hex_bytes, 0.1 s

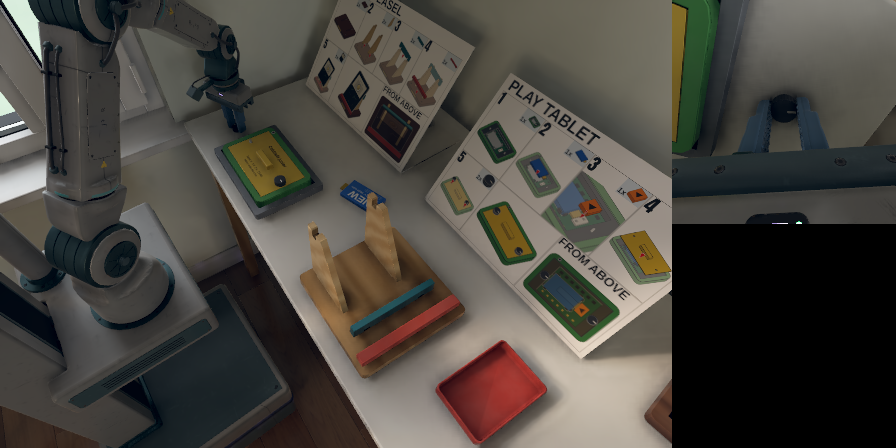R -266 698 841, 0 100 -1, -84 0 54, 24. Camera 1473, -1 80 60, 100 2 0

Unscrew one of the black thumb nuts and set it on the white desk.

800801800800800800A7F
